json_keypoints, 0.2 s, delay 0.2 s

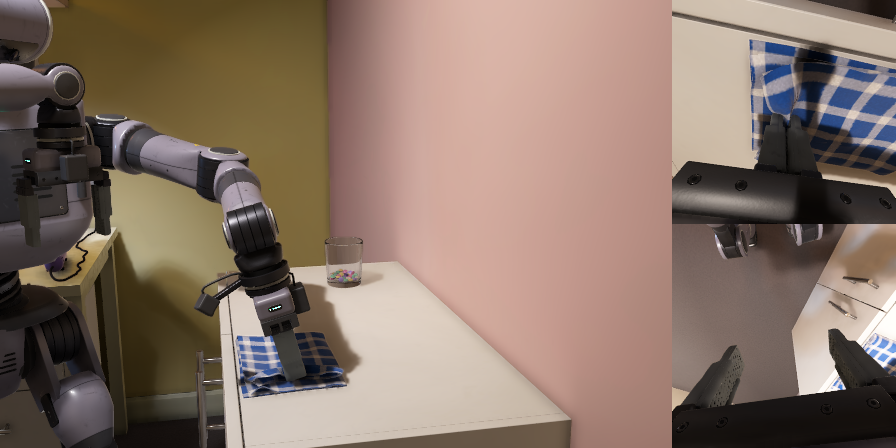R 340 23 1004, 0 0 -100, 0 100 0, 94. L 623 200 820, 16 19 -97, -82 58 -2, 6. Camera 1301 -401 1207, -69 70 -20, 72 70 -1
{"right": {"points": [340.4, 22.8, 1124.3, 340.5, -34.1, 1004.3, 340.4, 79.9, 1004.4]}, "left": {"points": [603.9, 176.8, 935.7, 612.7, 207.5, 819.3, 634.0, 192.4, 819.8]}}

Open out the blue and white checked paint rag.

{"right": {"points": [340.5, 22.8, 1124.3, 340.6, -34.1, 1004.2, 340.5, 79.9, 1004.3]}, "left": {"points": [598.4, 180.9, 935.0, 606.7, 211.8, 818.5, 628.6, 196.3, 819.1]}}
